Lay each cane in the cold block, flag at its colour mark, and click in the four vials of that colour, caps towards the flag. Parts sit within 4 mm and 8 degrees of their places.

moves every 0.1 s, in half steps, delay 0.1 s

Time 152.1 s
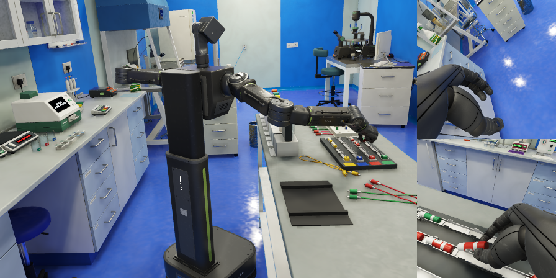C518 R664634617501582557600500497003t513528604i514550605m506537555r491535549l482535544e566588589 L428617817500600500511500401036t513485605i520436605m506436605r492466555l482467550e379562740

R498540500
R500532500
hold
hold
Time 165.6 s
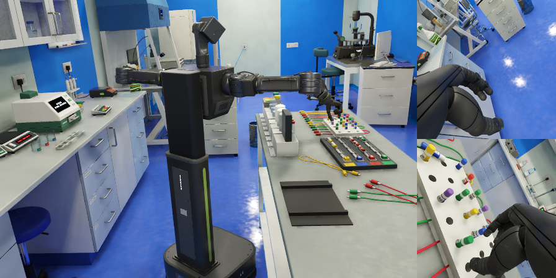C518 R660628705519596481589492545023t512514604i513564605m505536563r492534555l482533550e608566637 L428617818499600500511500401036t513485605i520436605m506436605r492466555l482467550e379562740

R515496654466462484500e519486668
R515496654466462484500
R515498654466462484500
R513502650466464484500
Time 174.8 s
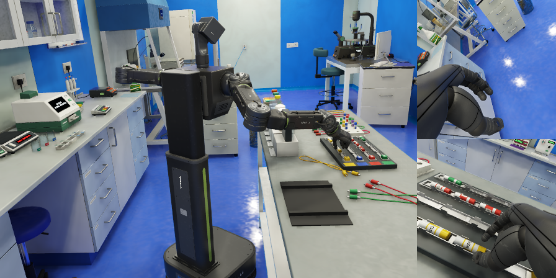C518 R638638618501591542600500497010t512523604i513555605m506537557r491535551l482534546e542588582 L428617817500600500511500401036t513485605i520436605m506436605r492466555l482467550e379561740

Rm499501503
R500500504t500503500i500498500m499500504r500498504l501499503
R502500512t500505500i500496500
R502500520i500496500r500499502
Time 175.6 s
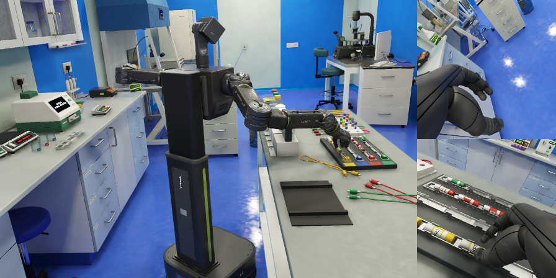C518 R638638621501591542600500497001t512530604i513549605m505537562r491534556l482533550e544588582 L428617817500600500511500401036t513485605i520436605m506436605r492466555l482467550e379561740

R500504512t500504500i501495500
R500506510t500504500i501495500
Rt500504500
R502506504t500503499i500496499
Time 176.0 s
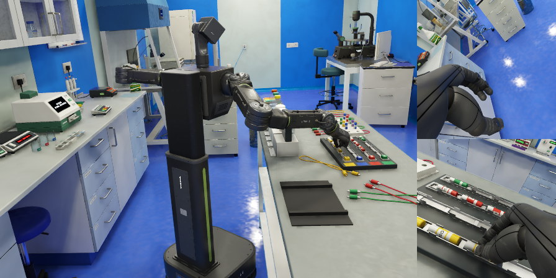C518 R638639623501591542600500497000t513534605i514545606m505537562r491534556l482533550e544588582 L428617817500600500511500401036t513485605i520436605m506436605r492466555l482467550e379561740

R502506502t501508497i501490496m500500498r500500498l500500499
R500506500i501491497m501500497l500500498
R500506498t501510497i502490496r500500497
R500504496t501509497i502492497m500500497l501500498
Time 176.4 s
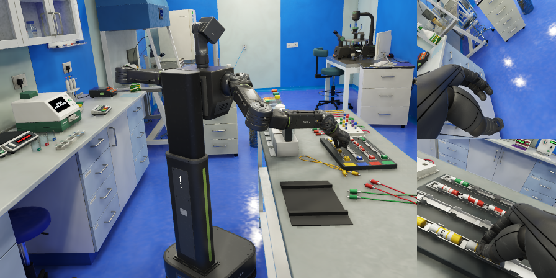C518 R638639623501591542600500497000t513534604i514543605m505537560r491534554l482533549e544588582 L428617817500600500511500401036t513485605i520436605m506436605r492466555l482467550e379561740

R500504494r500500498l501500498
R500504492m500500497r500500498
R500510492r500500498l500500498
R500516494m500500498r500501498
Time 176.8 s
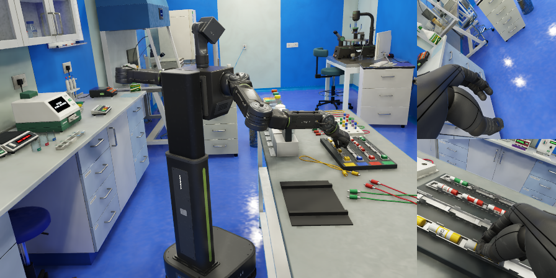C518 R638639623501591542600500497000t514535604i515543606m505537557r492534551l482533546e544588582 L428617817500600500511500401036t513485605i520436605m506436605r492466555l482467550e379561740

R500524498l500501499
R500528498i500490496
R502530498t499510497i500489496m500500499r500501499l500501499
Rt500511496i501487495m500500498r500501498
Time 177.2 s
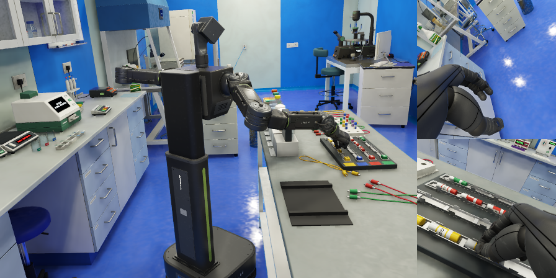C518 R638640622502590543600499497000t514535604i515544606m505537556r492534550l482534545e544588582 L427617818500600500511500401036t513485605i520436605m506436605r492466555l482467550e379561740

Rt500511496l500501498
hold
hold
R502528500m500501499r500501499
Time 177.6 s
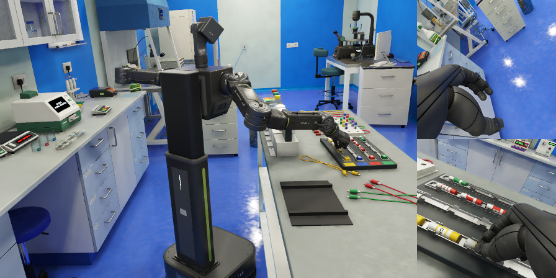C518 R638640622503590543600499497000t515534605i515543606m505537554r492535548l482535543e544588582 L427617818500600500511500401036t513485605i520436605m506436605r492466555l482467550e379561740

R502522500i501488495
R502486504496498502500t498504498i499495498m500500501r500500501l500500501
R506448512492496500500t497490500i497509500m500499506r500500503l500499503
R518428546482490496500t497481500i498519500r500499505l500499504
R530424584472482492500t499481500i498520500m500500505l501498505
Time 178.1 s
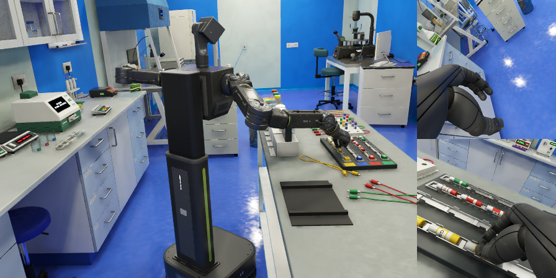C518 R639635623502592540600499499004t513527605i514550606m505537558r492535550l482534546e545585581 L428617817499600500511500401036t513485605i520436605m506436605r492466555l482467550e379561740

R538446620464478488500m500500502e594462516
R546470640462476486500t500495500m500500503r500500502e618476532
R551486648460476486500m500500503l500500501e632478546
R553492650460474486500r500500502l500500501e640476560
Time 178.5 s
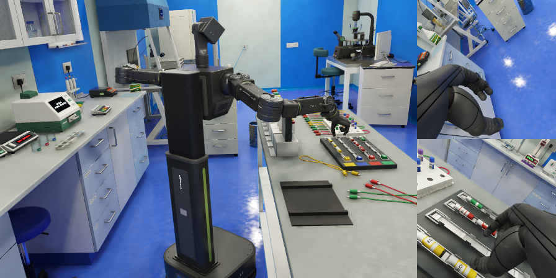C518 R644629639503597524599495510023t512515604i513564605m505537561r492535553l482533549e556581583 L428617817500600500511500401036t513485605i520436605m506436605r492466555l482467550e379561740

R553494650460474486500e644472577
R551494652460474486500r500499501
R551494652460474484500
R549494652460474484500r500499501
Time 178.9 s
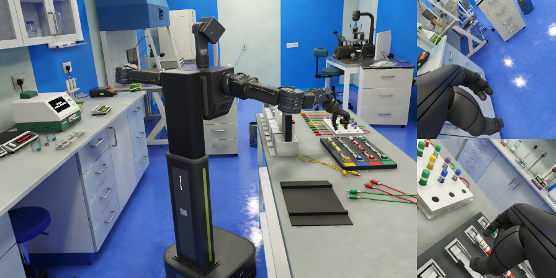C518 R654628664508600501596492527023t512515605i513564605m505537562r492534555l482533550e583575597 L428617817500600500511500401036t513485605i520436605m506436605r492466555l482467550e379561740

R549496650460474484500
R549496650460474486500
R549496650460474486500e591466658
R547496652460474486500
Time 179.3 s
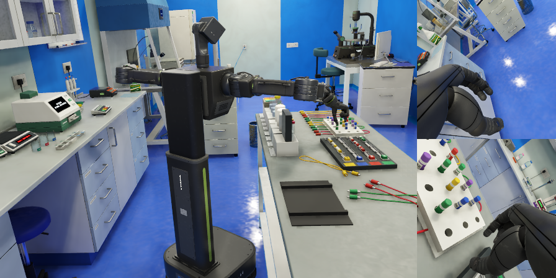C518 R662628686517597482591492541023t512515605i513564605m505537563r492534556l482533550e600570618 L428617818499600500511500401036t513485605i520436605m506436605r492466555l482467550e379561740

R547496650460474486500
R547496650460476484500
R547498648460474484500
R545502644462476486500e513496682
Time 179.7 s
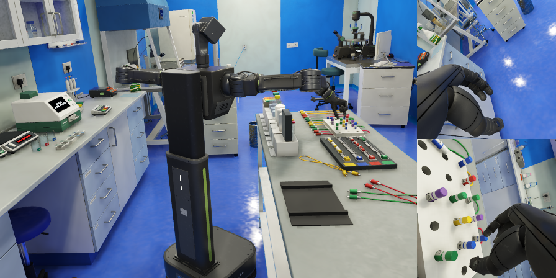C518 R670627709527589464584496554023t512515605i513564605m505537563r492534556l482533550e609567645 L428617818499600500511500401036t513485605i520436605m506436605r492466555l482467550e379561740

R538520618470480488500
R528536586480486492500
R516534550
hold
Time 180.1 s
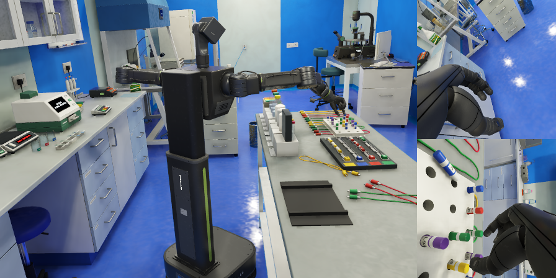C518 R675630724535582455579500561023t512515605i513564605m505537563r492534556l482533550e610568663 L428617818500600500511500401036t513485605i520436605m506436605r492466555l482467550e379561740

hold
hold
hold
hold
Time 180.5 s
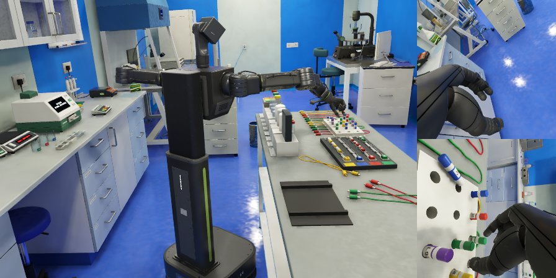C518 R676632726536582455578500562023t512515605i513564605m505537563r492534556l482533550e609570668 L428617818500600500511500401036t513485605i520436605m506436605r492466555l482467550e379561739

hold
hold
R500498496
R500498494
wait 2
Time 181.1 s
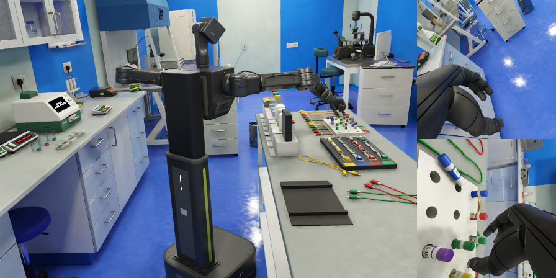C518 R676632725536582455578500562023t512515605i513564605m505537563r492534556l482533550e609569668 L428617818500600500511500401036t513485605i520436605m506436605r492466555l482467550e379561740

hold
hold
R498512498t500506500i500494500
R498526498t500512500i500488500
R498534498t500512500i500487500
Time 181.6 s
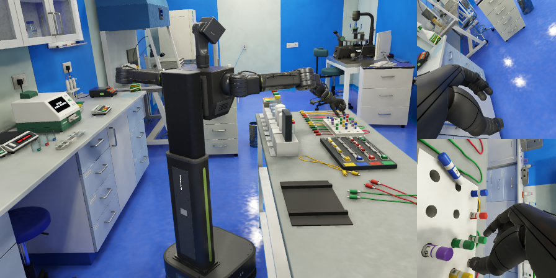C518 R676633725536582455578500562019t512517605i513561606m505537563r492534556l482533550e609570668 L428617818500600500511500401036t513485605i520436605m506436605r492466555l482467550e379561740

R498532498t500507500i500495500
Rt501505498i501493498m500500499r500500499l500500499
Rt500501500i500497500m500499500r499500500l500500501
Ri500498500
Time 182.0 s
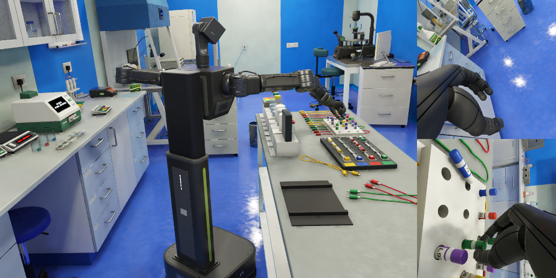C518 R676638725536582455578500562004t513527604i513551605m505537562r492534555l482533550e609572669 L428617818500600500511500401036t513485605i520436605m506436605r492466555l482467550e379561740

Rt501505499i501495499m500500499r500500499l500500499
Rt501508498i501494498m500500497r500500497l501500498
Rt501509498i501492498
Rt501508498m500500497l501500498
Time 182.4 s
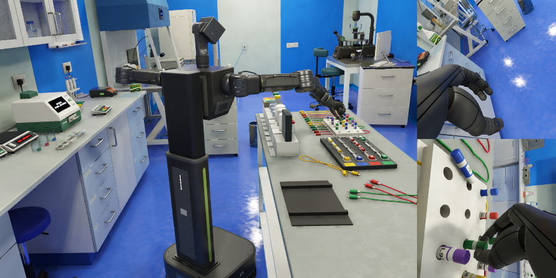C518 R676638725536582455578500562003t512528604i513550605m505536561r491534554l482533549e609572669 L428617818500600500511500401036t513485605i520436605m506436605r492466555l482467550e379561740

Rm500500497r500500498l500500498
R500496498r500500498
R500474498m500500497r500500498l500500498
R500444494
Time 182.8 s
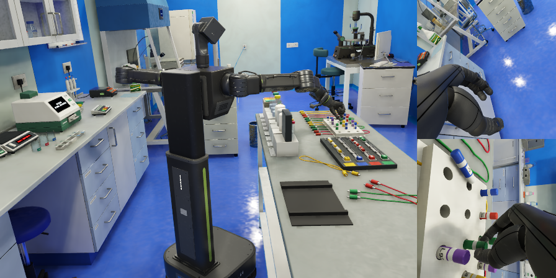C518 R676638725536582455578500562002t512528604i513550606m505536557r491533551l482533547e609572669 L428617818500600500511500401036t513485605i520436605m506436605r492466555l482467550e379561740

R500414474510506504500m500500498r500501498l501501498
R500400446522514508500e506450422
R502418408532522510500
R502450376540526514500m500501499r500501499l500501499
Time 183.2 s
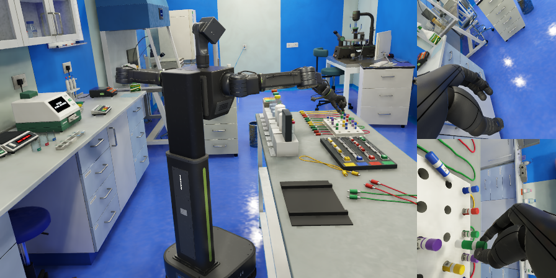C518 R676626721532585459581498559003t513528604i513549606m505537555r492534549l482534545e610568663 L428617818500600500511500401036t513485605i520436605m506436605r492466555l482467550e379561740

R503478354544528514500
R503494344546528516500
R503498342546528516500
R503500340544528516500
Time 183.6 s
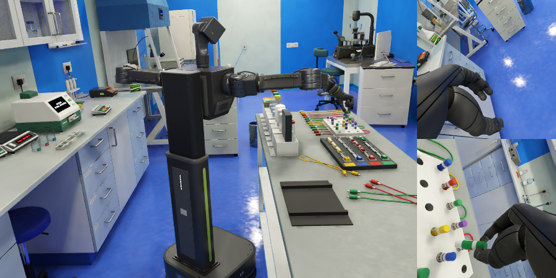C518 R676622701521595476588492546003t513528604i513549606m505538554r492535549l482535544e608566640 L428617818500600500511500401036t513485605i520436605m506436605r492466555l482467550e379561740

R503500340544528516500
R503502340544528514500
R501502340546528514500
R501502340546530514500
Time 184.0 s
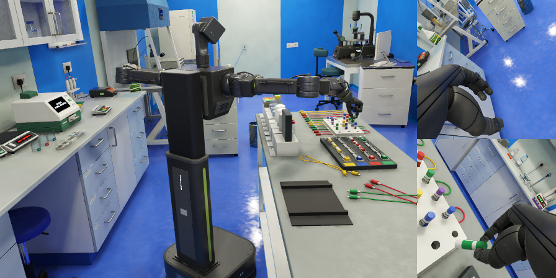C518 R676623677511599496595491530003t513528604i513549606m505538554r492535549l482535544e601569619 L428617818500600500511500401036t513485605i520436605m506436605r492466555l482467550e379561740

R501502340546530514500
R501502340544530516500e430524424
R501504340544528516500e434526434
R501510346544528514500e440530446
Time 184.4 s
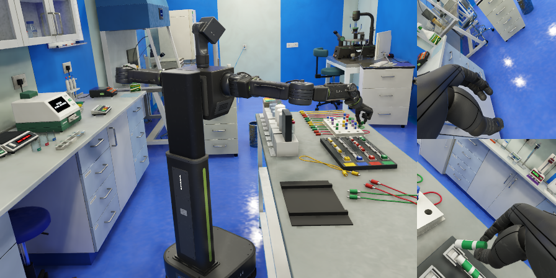C518 R676623651503598522599494511003t513528604i513549606m505538554r492535549l482535544e587573601 L428617817500600500511500401036t513485605i520436605m506436605r492466555l482467550e379561740

R498534368540526512500
R500558398534522510500
R500568436
R500566468512508504500
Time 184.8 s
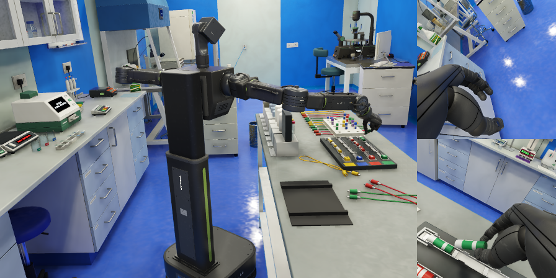C518 R676630634501592540600499499003t513528604i513549606m505538554r492535549l482535544e582577597 L428617817500600500511500401036t513485605i520436605m506436605r492466555l482467550e379561740

R500556486
R498548496
R498538498
R498530500
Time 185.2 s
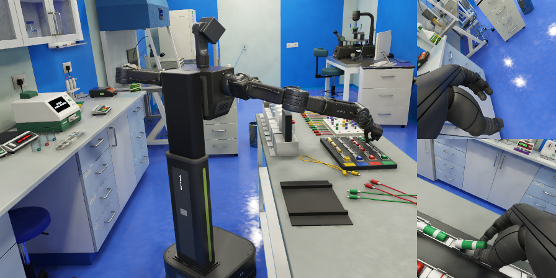C518 R676638632501591542600500497003t513528604i513549606m505538554r492535549l482535544e583578598 L428617817500600500511500401036t513485605i520436605m506436605r492466555l482467550e379561740

R500520500
hold
hold
hold
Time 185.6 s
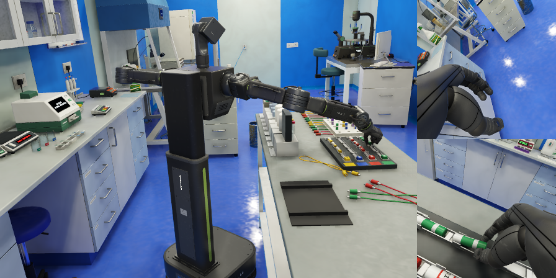C518 R677640632501591542600500497003t513528604i513549606m505538554r492535549l482535544e584578598 L428617817500600500511500401036t513485605i520436605m506436605r492466555l482467550e379561740

hold
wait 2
R498500502
R498500504
R498500504
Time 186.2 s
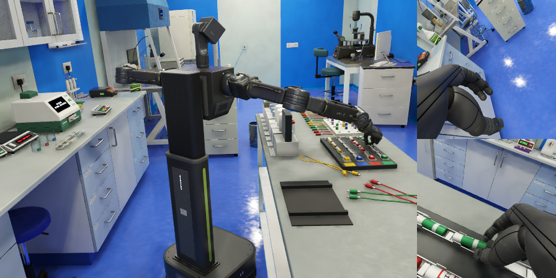C518 R677641632501591542600500497003t513528604i513549606m505538554r492535549l482535544e584578598 L428617817500600500511500401036t513485605i520436605m506436605r492466555l482467550e379561740

hold
hold
hold
R498502502t501504499i501495499
Rt500501500i500499500
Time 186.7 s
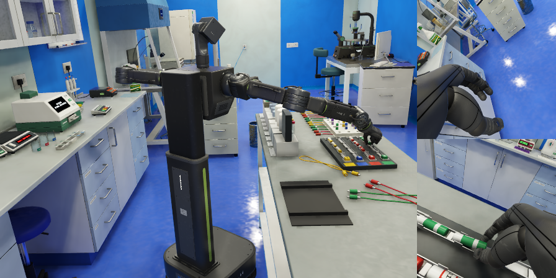C518 R676641633501591542600500497003t513528604i513550606m505538554r492535549l482535544e584578598 L428617817500600500511500401036t513485605i520436605m506436605r492466555l482467550e379561740

Rt500499500i500501500
R500498500t500498500i500501500
R500488502t500498500i500502500
R500478506t500497500i500503500
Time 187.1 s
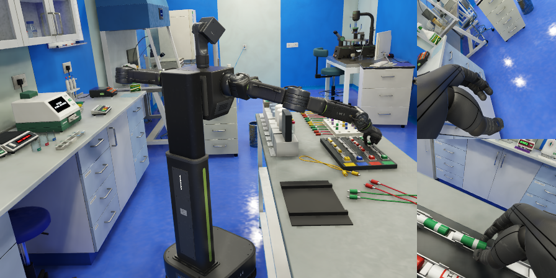C518 R676641633501591542600500497006t513526605i513551606m505538554r492535549l482535544e584578598 L428617817500600500511500401036t513485605i520436605m506436605r492466555l482467550e379561740

R500478506t500496500i499505499m500500502r500500502l500500501
Rt500498500m500499504r500498503l500498502
Rm500500504r500498503l500499502
Ri500501500m500499505r500498503
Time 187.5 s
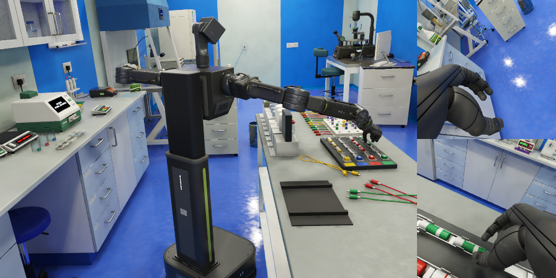C518 R677638634501591542600500497011t513523605i512556605m506537558r492533551l482533546e584577598 L428617817500600500511500401036t513485605i520436605m506436605r492466555l482467550e379561740

Rm500500504r500500502l501499503
Rm500499503
Ri500499500m500500502r500500501
Rr500500501l500500502
R498498500r500500501
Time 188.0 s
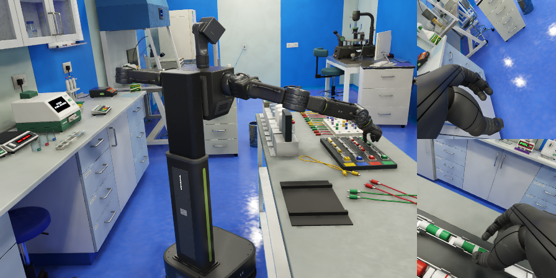C518 R676638634501591542600500497010t513523605i513556605m506536562r492533554l482533550e584577598 L428617817500600500511500401036t513485605i520436605m506436605r492466555l482467550e379561740

hold
Rr500501501
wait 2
R498498508t500505500i500495500
R498498518
R498498522t500505500i501495500
R500500520t500505500i501495500
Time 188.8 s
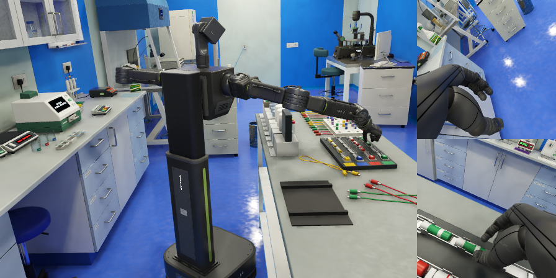C518 R676638635501591542600500497004t513527605i513552605m506536562r492534555l482533550e584577598 L428617817500600500511500401036t513485605i520436605m506436605r492466555l482467550e379561740

R500500516t500505500i501495500
R500502514t499505500i500495500
R498504512t499505500i500495500
R498504510t500505500i501495500
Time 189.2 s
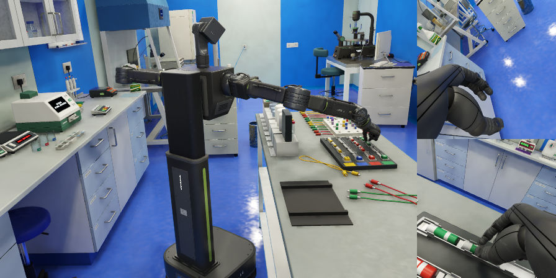C518 R677638637501591542600500497000t513532605i514547606m506536562r492534555l482533550e584576599 L428617817500600500511500401036t513485605i520436605m506436605r492466555l482467550e379561740

R498506506t501505498i501494498m500500499
R498506502t501511496i502489496m500500498r500500498l500500498
R498506500t501509497i501492497m500500497
Rt501506498i501495498m500500497r500500497
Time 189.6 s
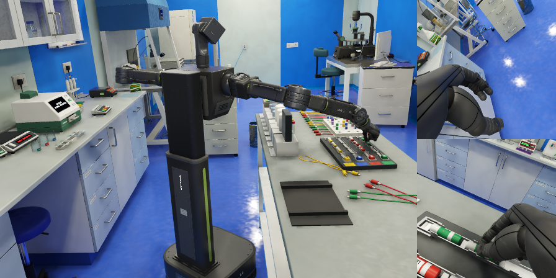C518 R676639639501591542600500497000t512535604i514543605m506536561r492534554l482533549e585576599 L428617817500600500511500401036t513485605i520436605m506436605r492466555l482467550e379561740

R498504496t501508497i501492497m500500497l501500498
R500504494i501491497m500500497r500500498
R500504492r500500498l500500498
R500504490m500500498
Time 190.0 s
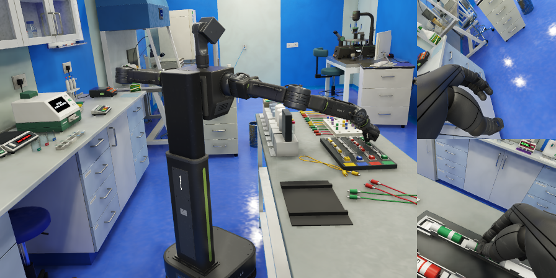C518 R676639638501591542600500497000t512535604i514543606m506536557r492534552l483533547e585576599 L428617818500600500511500401036t513485605i520436605m506436605r492466555l482467550e379561740

R500510492m500501499r500501499l500501499
R498516494
R498522494
R498528494r499501499
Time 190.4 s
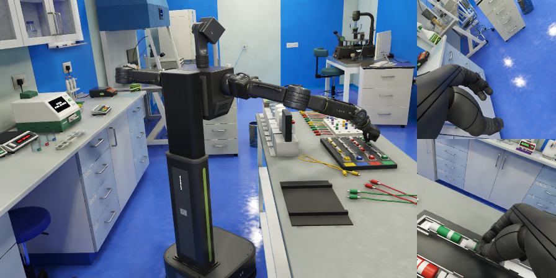C518 R676639638501591542600500497000t513535604i514543605m506537556r492534550l482533546e585576599 L428617818500600500511500401036t513485605i520436605m506436605r492466555l482467550e379561740

R500530496t501510497i502490497l500501499
Rt500511497i502489496m500500499
R500528496t500512496i502488495m500500498r500501498l500501498
hold
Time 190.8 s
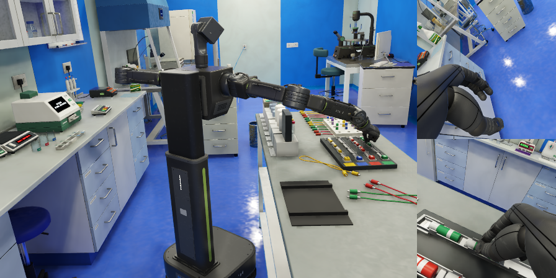C518 R676640637502590543600499497000t515535605i515543606m506537555r491535549l482535545e586576600 L427618818500600500511500401036t513485605i520436605m506436605r492466555l482467550e379561740

hold
R502486502496496502500t499511496i501489496m500500499
R502448512492494500500t499504498i500496498m500500501r500500501l500500501
R508428542484484496500t498490500i498509500m500500505l501499503
